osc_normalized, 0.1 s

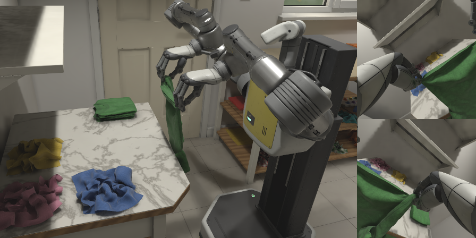R 467 -141 1020, 37 -4 -93, 93 -7 37, 0, tips 18 47 132, 25 62 135, 6 59 134, -11 57 131. L 477 80 1021, 36 -3 -93, -93 6 -37, 0, tips 18 -48 133, 25 -61 136, 6 -55 133, -11 -53 132. Base. Camera 781 905 1457, -29 -82 -49, -95 31 5

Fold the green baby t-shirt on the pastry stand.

[0.075, -0.007, -0.040, 0.006, 0.018, 0.000, 1.00, 0.000, 0.000, 0.000, 0.000, 0.000, 0.000, 0.000, 0.000, 0.000, 0.000, 0.000, 0.000, 0.074, -0.003, -0.039, 0.000, 0.025, 0.001, 1.00, 0.000, 0.000, 0.000, 0.000, 0.000, 0.000, 0.000, 0.000, 0.000, 0.000, 0.000, 0.000, 0.000, 0.000, 0.000]
